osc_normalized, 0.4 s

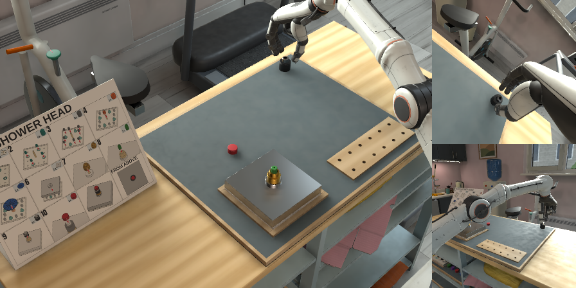R 865 -229 938, -1 -1 -100, 100 9 -1, 42, tips 21 35 176, 33 98 178, 9 98 178, -14 57 94, -30 55 85. Base. Camera -118 938 2008, 54 -48 -69, -67 -75 0

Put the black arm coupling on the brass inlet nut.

[0.002, 0.001, -0.086, 0.000, 0.000, 0.000, 0.39, 0.000, 0.000, 0.000, 0.000, 0.000, 0.000, 0.000, 0.000, 0.000, 0.000, 0.000, 0.000, 0.000, 0.000, 0.000, 0.000, 0.000, 0.000]
